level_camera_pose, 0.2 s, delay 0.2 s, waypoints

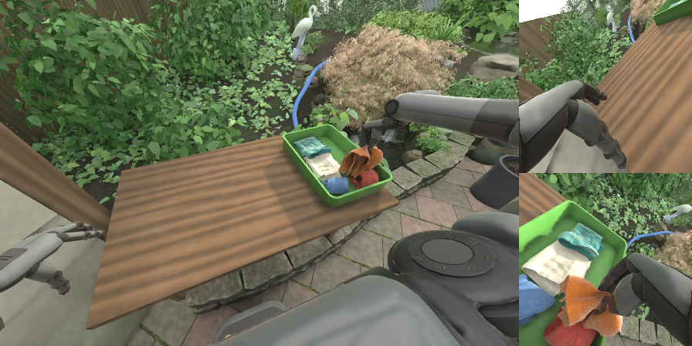R 427 439 551, 3 99 -15, -25 16 96, 6, tips 7 35 122, 24 54 123, 6 61 125, -13 54 122. L -414 425 127, -1 98 18, -2 18 -98, 96, tips 16 13 121, 29 -104 124, 6 -107 125, -18 -107 121. Base. Camera 596, 0 73 68, 100 0 0
R607610388503599485475516596006t500500500i500500500m500500500r500500500 L397606282499598518498518402096t500500500i500500500m500500500r500500500 B500500500

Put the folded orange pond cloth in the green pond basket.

R606614392503599487476513596000t512527490i499491496m500489495r500498499 L397606282499598518498518402095i501498499
